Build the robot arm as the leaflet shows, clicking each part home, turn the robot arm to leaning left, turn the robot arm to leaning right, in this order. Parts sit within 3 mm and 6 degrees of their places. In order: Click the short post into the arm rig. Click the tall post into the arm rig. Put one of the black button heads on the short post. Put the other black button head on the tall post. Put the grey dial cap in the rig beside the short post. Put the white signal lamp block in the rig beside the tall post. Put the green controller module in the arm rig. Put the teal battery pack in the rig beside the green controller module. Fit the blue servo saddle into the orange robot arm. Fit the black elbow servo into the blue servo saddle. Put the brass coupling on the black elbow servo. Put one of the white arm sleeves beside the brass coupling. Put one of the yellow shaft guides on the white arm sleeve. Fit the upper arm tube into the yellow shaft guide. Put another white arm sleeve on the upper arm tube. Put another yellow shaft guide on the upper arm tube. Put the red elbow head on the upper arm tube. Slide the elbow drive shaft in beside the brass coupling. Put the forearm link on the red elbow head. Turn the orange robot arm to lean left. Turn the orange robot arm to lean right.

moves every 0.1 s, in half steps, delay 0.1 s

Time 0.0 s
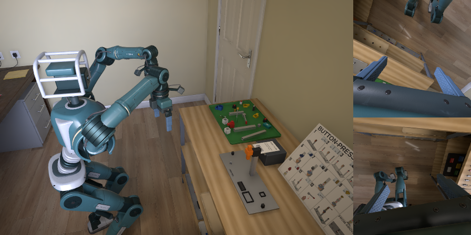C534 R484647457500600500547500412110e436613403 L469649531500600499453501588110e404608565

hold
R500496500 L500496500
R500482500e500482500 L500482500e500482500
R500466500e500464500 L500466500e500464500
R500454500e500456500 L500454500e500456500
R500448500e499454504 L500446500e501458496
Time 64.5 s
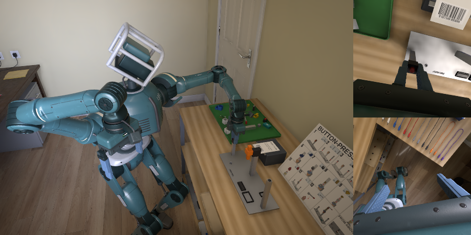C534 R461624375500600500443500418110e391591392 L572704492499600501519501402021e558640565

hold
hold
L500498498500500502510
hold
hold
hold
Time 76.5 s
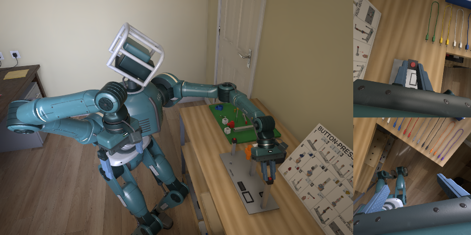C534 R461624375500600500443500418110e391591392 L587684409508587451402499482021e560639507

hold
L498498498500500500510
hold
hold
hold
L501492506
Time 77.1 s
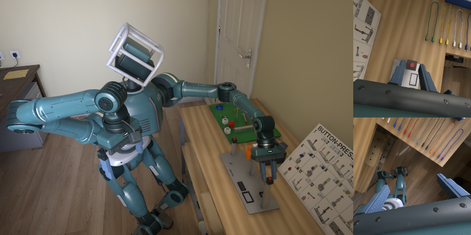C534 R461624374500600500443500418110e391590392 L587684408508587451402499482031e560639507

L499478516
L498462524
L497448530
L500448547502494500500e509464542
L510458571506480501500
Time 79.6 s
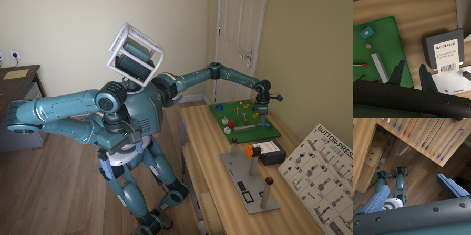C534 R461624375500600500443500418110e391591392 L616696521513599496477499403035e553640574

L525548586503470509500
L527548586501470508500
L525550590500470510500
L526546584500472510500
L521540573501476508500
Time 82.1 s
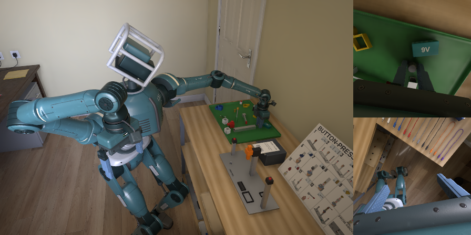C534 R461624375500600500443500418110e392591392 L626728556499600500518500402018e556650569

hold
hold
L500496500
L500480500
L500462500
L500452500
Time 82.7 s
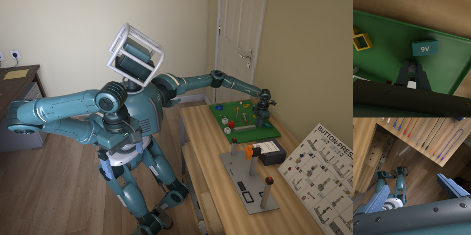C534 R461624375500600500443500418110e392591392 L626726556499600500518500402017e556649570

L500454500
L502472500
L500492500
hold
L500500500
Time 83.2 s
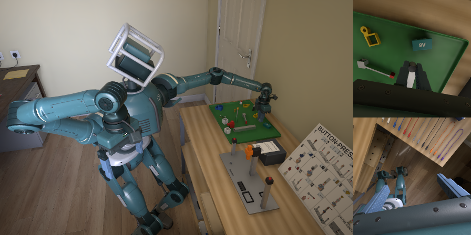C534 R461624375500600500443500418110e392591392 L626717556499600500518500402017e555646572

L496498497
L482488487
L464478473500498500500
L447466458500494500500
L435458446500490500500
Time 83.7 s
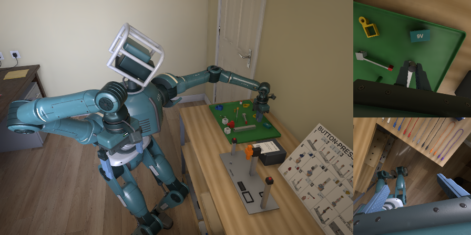C534 R461624375500600500443500418110e392591392 L621714552500600500519500402017e553644576

L429456443500488500500
L425456442500488502500e475488528
L423460442500488502500e482490521
L420468439500486502500e485494518
L415480440500486502500
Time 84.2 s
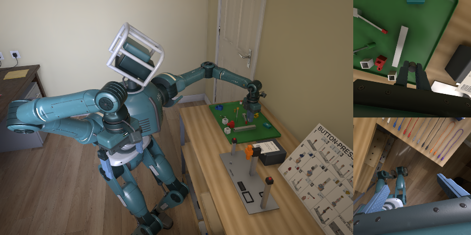C534 R461624375500600500443500418110e392590392 L601702536500600500530500405017e546642585

L415490442498486502500
L413504442498486502500
L411514443500486502500
L410520445500486502500
L410522445500488502500
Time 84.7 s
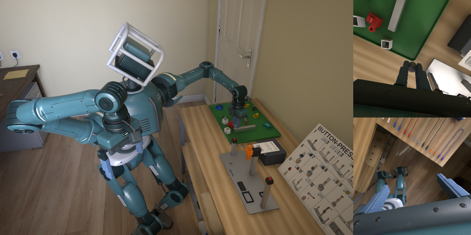C534 R461624375500600500443500418110e391590392 L574703518500600500544500410017e544642587

L415522444498488502500
L419524441498486502500e527494464
L431530431500486500500e543488443
L453532421500486500500
L487532412500486502500
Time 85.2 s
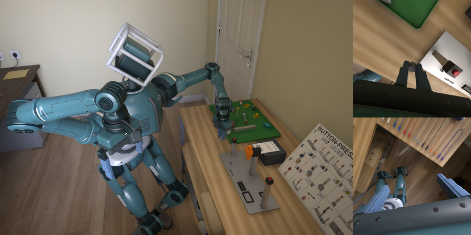C534 R461624375500600500443500418110e392591392 L555710500501600500555500416017e554641574

L515534407498486502500
L534532411498488500500
L545528421498488500500
L542522434498490500500
L530516455498494498500
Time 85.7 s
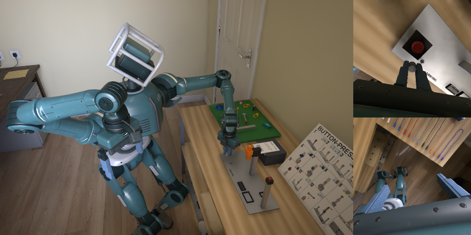C534 R461624374500600500443500418110e392591392 L563718478499600500564500423017e563643550

L516508477498496498500
L507502493500498500500
hold
L500500500
L500502500
L502508500
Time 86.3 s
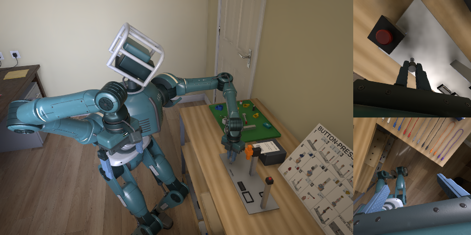C534 R461624375500600500443500418110e392591392 L566719475500600499565500424017e564644547

L502516502
L502514502502502500500
L502508500
L500504500500500500500
hold
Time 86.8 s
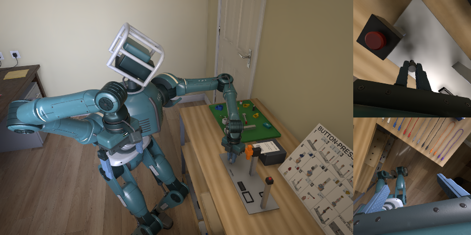C534 R461624375500600500443500418110e392591392 L566722475500600500565500424017e564645546

hold
hold
L500510500
L498522500500500502500
L498524500
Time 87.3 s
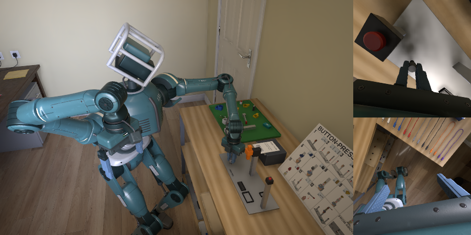C534 R461624375500600500443500418110e392591392 L566724475500600500565500424017e564646546

L500522500
L500520502
L500524502e501502496
L500526502
hold
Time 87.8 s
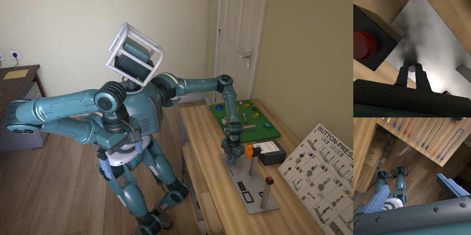C534 R461624375500600500443500418110e391591392 L566726475500600500565500424017e564646546

hold
hold
L500526502
L500528502
hold
hold
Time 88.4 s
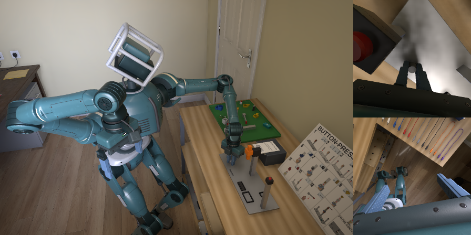C534 R461624375500600500443500418110e391591392 L566726475500600500565500424017e564646545

hold
L500514502
L500504502
L500500500
L500498500
L500496500
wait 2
L500496500500500500510
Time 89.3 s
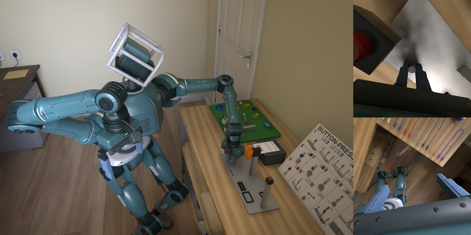C534 R461624374500600500443500418110e392591392 L566726475499600500565500424017e564646546

hold
hold
hold
L500492500
L500476500
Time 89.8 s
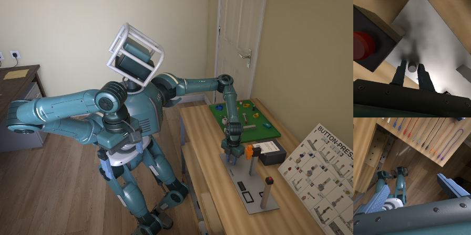C534 R461624375500600500443500418110e392591392 L566726475499600500565500424027e564646546

L500456498
L500442500
L487440514
L465450536503498496500
L447470560507496493500
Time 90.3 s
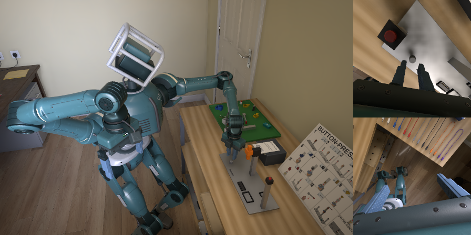C534 R461624374500600500443500418110e392591392 L564712477500600500565500424027e563640551

L438488574510496490500e485484548
L450498589512496488500
L474494601512494488500
L499488608513494486500
L519484607515494486500
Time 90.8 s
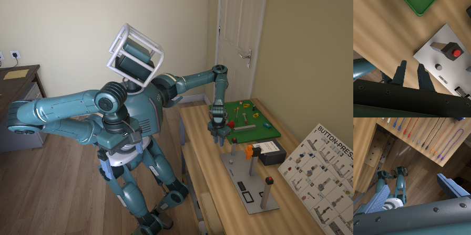C534 R461624374500600500443500418110e392591392 L552708500510599509568500427027e556639570

L532480605515494486500
L538478604515494486500
L540478607515494486500
L540478605515494486500
L541478603515494486500
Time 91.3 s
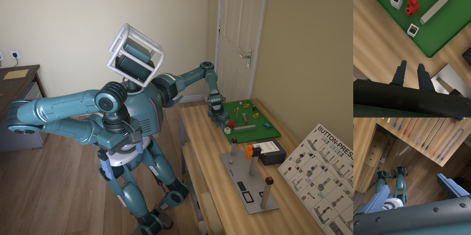C534 R461624375500600500443500418110e392591392 L560703526521595521572500430027e542643589

L540478605517494487500
L540478607517494487500
L540478605515496486500
L540476605517496487500e432522530
L540478605517494487500
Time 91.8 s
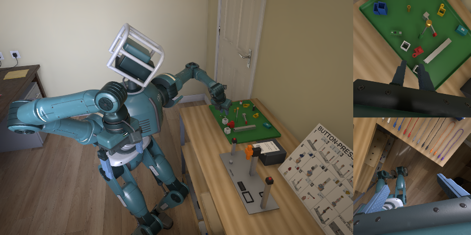C534 R461624375500600500443500418110e392591392 L570697554531589534575499434027e521649603

L542484603514494488500
L546492604516494489500
L551504599517494487500e466508510
L554518595515496486500
L557532589515496486500
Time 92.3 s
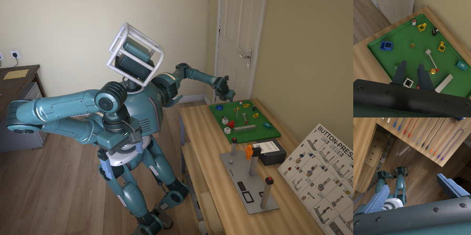C534 R461624375500600500443500418110e391590392 L583695585539578549579500438027e506652608

L559544582516494489500
L560550576514496488500e526496492
L560552574514496488500e530498491
L560552576514496488500e537496488
L560552574512498492500e548486484
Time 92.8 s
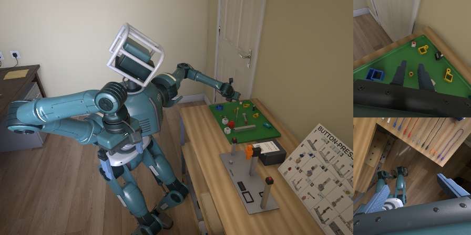C534 R461624375500600500443500418110e391590392 L599707607543566562582500443027e512651607

L552546562507500495500e546482484
L540536548e539486485
L525522529e526490488
hold
L504502503
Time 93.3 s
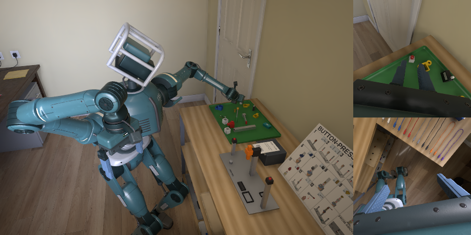C534 R461624375500600500443500418110e391590392 L609716621545562565582500443027e520648604

hold
hold
hold
L505508505500492500500
L512518514500486500500
L515522519500484500500
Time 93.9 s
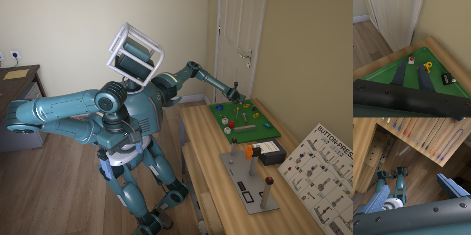C534 R461624375500600500443500418110e391590392 L610718622542562566584500446027e522647603

L517524521500484500500
L513520521
L509516518
L507512516
L506510511
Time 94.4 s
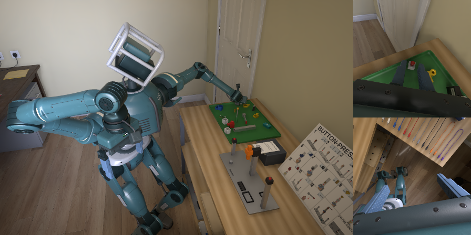C534 R461624375500600500443500418110e391590392 L613723628537561570589500453027e532647597

L503506507
L502502502
hold
L500500498500500500473
hold
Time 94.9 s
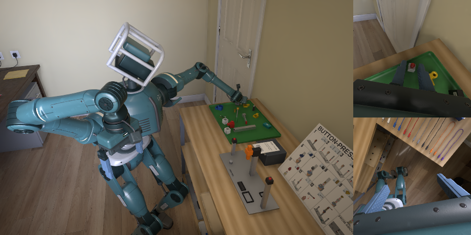C534 R461624375500600500443500418110e391590392 L614724628537561570589500454025e533647596

hold
hold
L500498500
L500480500
L500462500
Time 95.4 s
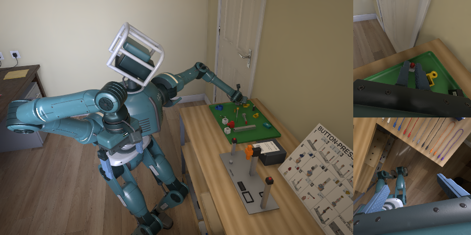C534 R461624375500600500443500418110e391590392 L614723628537561570588500453015e532647597

L500454502
L500454502
L500472502
L500492500
hold
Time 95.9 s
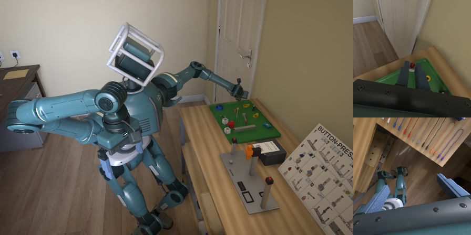C534 R461624375500600500443500418110e391590392 L614714628537562570589500453015e527647600

L500500500
L500496502e502494502
L497476508e488494508
L492450513e474494518
L484424520e459496523
L481408517e457500523
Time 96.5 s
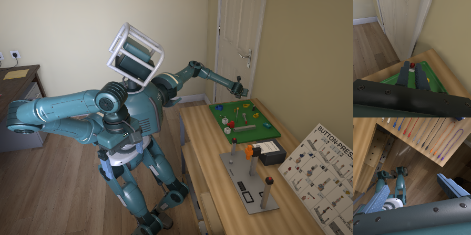C534 R461624375500600500443500418110e391590392 L613708630537562570588500453015e524646602

L481408491
L481420460
L482442430
L484466406500504500500
L486484396500508500500
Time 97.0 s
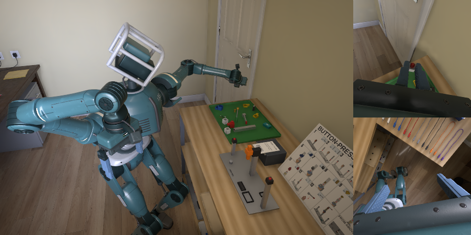C534 R461624375500600500443500418110e391590392 L607685621537562569588500453015e516645606

L487492390500512500500
L489496388500514500500e523502488
L489496390500514502500e529504487
L489496392500514502500e533502484
L489496392500514500500
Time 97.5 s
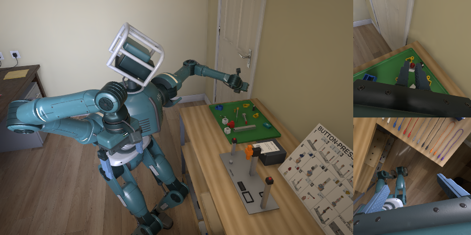C534 R461624375500600500443500418110e392590392 L604683594545562565582500443015e521645604

L489494390500516500500
L489494392500516500500
L489494392500514500500
L487494390500514500500
L488494394500514502500
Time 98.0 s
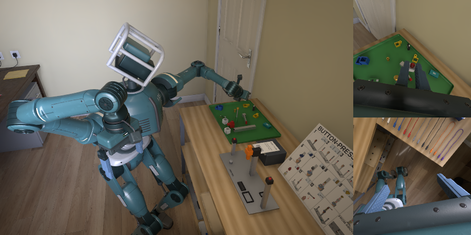C534 R461624375500600500443500418110e392590392 L601681564554561558574500432015e533644596

L488492394498514500500
Re500500500 L487492392498516500500e558490439
L487494392500516500500
L489492392500514500500
L489494392500514500500
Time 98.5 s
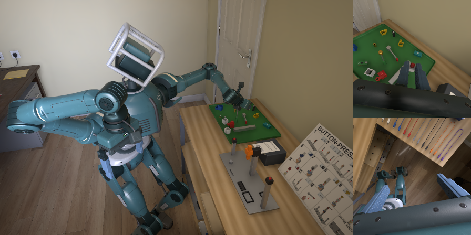C534 R461624375500600500443500418110e392590392 L598679531562561549562500422015e552642576

L488494394500516500500e543480420
L488492394500516500500e537470417
L487490390500516502500e532464410
L487494392500514502500e523454405
L489494392498514500500e513444405
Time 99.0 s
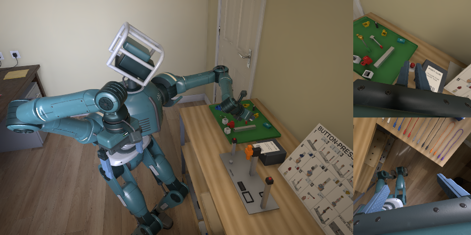C534 R461624375500600500443500418110e391590392 L595677501568562540550500414015e562634551

L489492392498516500500e503440405
L487490390500516500500e493436401
L486492394500516500500e488452406
L487492392500516500500e488476410
L489492392500516500500e487494414
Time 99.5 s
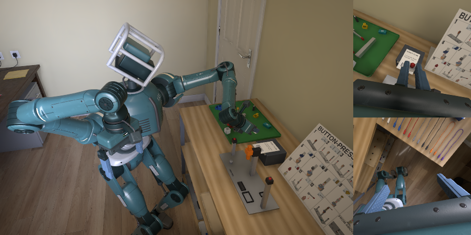C534 R461624374500600500443500418110e392590392 L592675472573561530538500407015e561621524

L489494392498516500500e484502418
L489500392498516500500e480508417
L490520397500516500500e479518423
L493542403500516500500
L499568427500512500500
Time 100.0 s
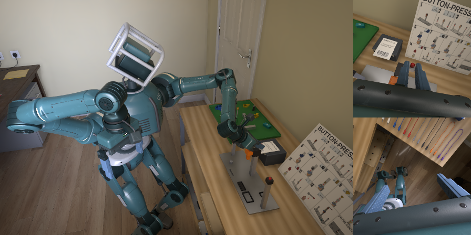C534 R461624375500600500443500418110e391590392 L589677442576562519524500403015e555625502

L503588450498510500500
L508600467
L508606477
L507604481
L507598483
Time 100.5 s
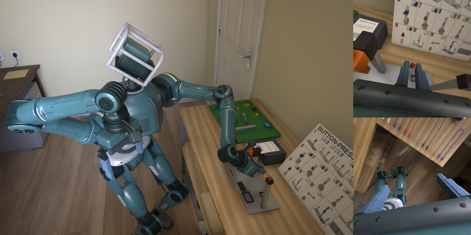C534 R461624375500600500443500418110e391590392 L590702431577561515519500402015e552642491

L506580487
L504560491
L503532494
L500510498
hold
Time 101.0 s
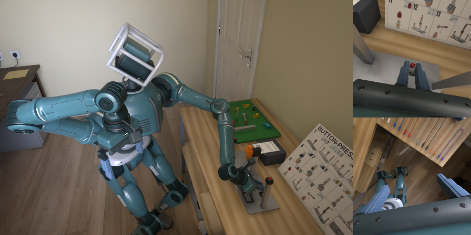C534 R461624375500600500443500418110e391590392 L591717428578561515519499402015e549651487

hold
L504510491502500500500
L505518481
L501514484
L499508494
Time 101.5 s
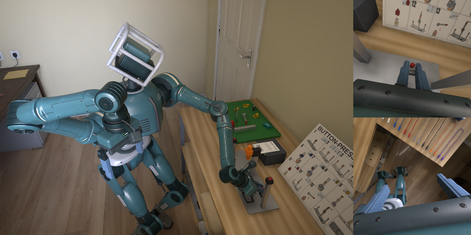C534 R461624374500600500443500418110e391590392 L592720425577561515519500402015e546654484

L500504500
hold
hold
hold
L500506500
L500516498
